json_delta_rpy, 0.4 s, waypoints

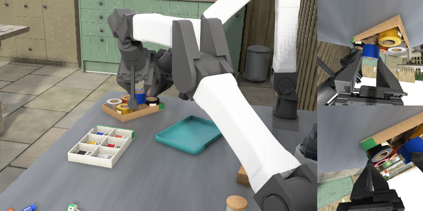R 452 -252 26, 64 -11 -76, 50 81 30, 3. L 470 -165 66, 10 -71 -70, 99 14 0, 44. Camera 142 748 414, 26 -89 -37, -96 -29 3

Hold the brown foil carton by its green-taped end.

{"right": {"position": {"x": 0.1, "y": 0.1, "z": -0.2}, "rotation": {"roll": -0.1, "pitch": 0.1, "yaw": 0.0}, "grip": 0.02}, "left": {"position": {"x": 0.9, "y": -0.3, "z": -6.8}, "rotation": {"roll": 0.0, "pitch": -0.1, "yaw": 0.1}, "grip": 0.54}}
